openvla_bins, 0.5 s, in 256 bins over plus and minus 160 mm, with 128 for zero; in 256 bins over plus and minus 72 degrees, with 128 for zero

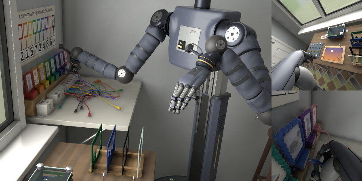R -420 -98 1853, -52 77 37, 17 -33 93, 1, tips 18 35 106, 19 57 108, 6 45 64, -10 43 56, -22 42 51. L 165 49 1029, -5 94 34, 79 -17 59, 96, tips 15 12 123, 21 -106 124, 4 -106 125, -13 -107 122, -28 -104 102. Base. Camera 646, 5 -94 -34

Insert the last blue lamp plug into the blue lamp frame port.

125 128 129 128 128 128 0 128 129 127 128 126 127 128 128 127 128 128 128 128 128 128 128 128 128 128 128 128 255 128 128 128 128 128 128 128 128 128 128 128 128 128 128 128 128 128 128
